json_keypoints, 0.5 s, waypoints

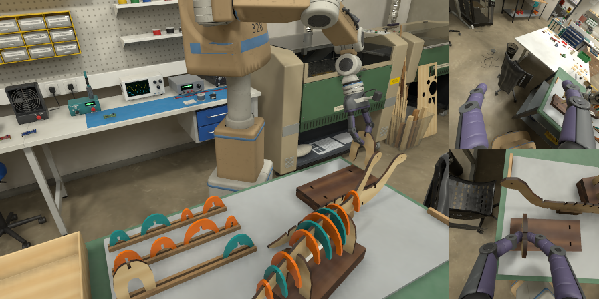R 476 -209 171, 31 -34 -89, -67 -74 5, 0, tips 0 -8 145, 0 8 146. L 425 295 437, 78 -35 -52, -12 -90 43, 126, tips 0 75 146, 0 -74 147. Base. Camera 381 -1117 619, -33 81 -49, 94 35 -6
{"right": {"points": [439.1, -168.5, 277.5, 482.5, -201.3, 170.1, 469.1, -216.1, 171.1], "thumb": [0.0, -8.0, 145.2], "index": [0.0, 7.9, 146.0]}, "left": {"points": [331.5, 337.5, 499.4, 416.2, 229.9, 468.1, 433.6, 360.8, 405.6], "thumb": [0.0, 74.6, 146.0], "index": [0.0, -74.1, 146.5]}, "base": [0.0, 0.0, 0.000]}

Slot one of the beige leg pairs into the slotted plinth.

{"right": {"points": [441.7, -168.0, 247.3, 485.9, -200.3, 140.1, 472.5, -215.2, 140.9], "thumb": [0.0, 15.0, 131.9], "index": [0.0, -25.7, 123.8]}, "left": {"points": [331.5, 336.7, 499.6, 416.1, 228.9, 468.4, 433.7, 359.9, 406.0]}, "base": [-0.4, 0.4, 0.001]}
